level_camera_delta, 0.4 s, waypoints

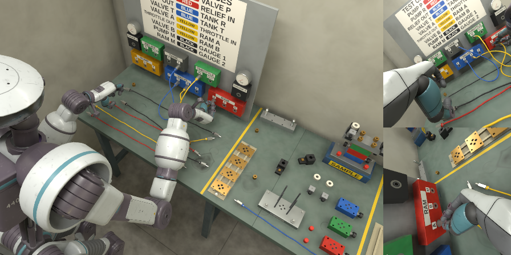R 110 1164 1005, 29 26 92, 55 74 -39, 0, tips 23 51 152, 34 64 155, 8 62 152. L -351 1121 1000, 24 90 36, -50 43 -75, 18, tips 24 -31 134, 25 -85 135, 9 -54 93. Base. Camera 2067, 1 80 59, 100 -2 0

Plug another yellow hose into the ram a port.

R506502512511499515500t500506498i499497499m501500500 L501501501500500500501t500500500i500501500m500500500 B500500500
